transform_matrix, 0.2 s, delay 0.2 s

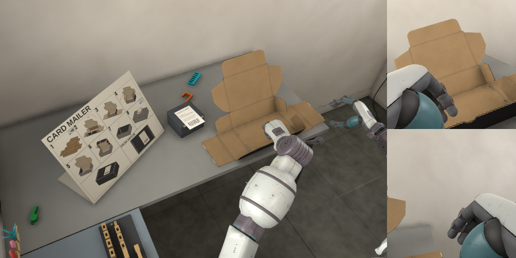R 747 -200 67, 71 40 -58, 70 -47 53, 59, tips 21 18 153, 30 98 155, 6 98 154. L 719 109 78, 27 -30 -92, -96 -5 -26, 28, tips 22 -33 153, 30 -82 155, 6 -82 155. Base. Camera 91 745 1081, 61 -27 -75, -41 -91 0
right matrix: 0.066 0.704 0.707 0.747 0.784 -0.475 0.400 -0.200 0.617 0.528 -0.584 0.067; gripper: 0.059; thumb: 0.021 0.018 0.153; index: 0.030 0.098 0.155; middle: 0.006 0.098 0.154
left matrix: -0.031 -0.963 0.267 0.719 -0.954 -0.052 -0.296 0.109 0.298 -0.264 -0.917 0.078; gripper: 0.028; thumb: 0.022 -0.033 0.153; index: 0.030 -0.082 0.155; middle: 0.006 -0.082 0.155
base: 0.000 0.000 0.000

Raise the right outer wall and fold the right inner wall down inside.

right matrix: 0.070 0.700 0.710 0.747 0.784 -0.479 0.395 -0.199 0.616 0.530 -0.583 0.067
left matrix: -0.029 -0.963 0.269 0.726 -0.956 -0.052 -0.290 0.110 0.293 -0.265 -0.918 0.059; gripper: 0.013; thumb: 0.022 -0.041 0.153; index: 0.030 -0.075 0.155; middle: 0.006 -0.073 0.155
